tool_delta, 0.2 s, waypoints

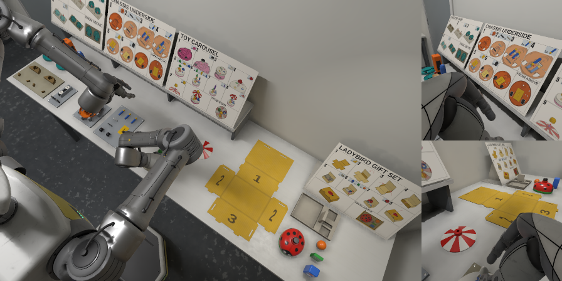R -156 1109 508, 17 84 51, 95 0 -33, 9, tips 16 33 134, 17 67 135, 7 48 70, -11 45 63. L -303 873 702, 54 79 30, 49 0 -87, 15, tips 15 -29 134, 16 -73 135, 7 -47 80, -11 -43 71. Base. Camera 2015, 4 88 48, 100 -4 0

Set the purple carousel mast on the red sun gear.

R500499460500500500501t500499500i500503500m499499508r500498507 L500501500500500500501t500500500i500500500m500500500r500500500 B500501500
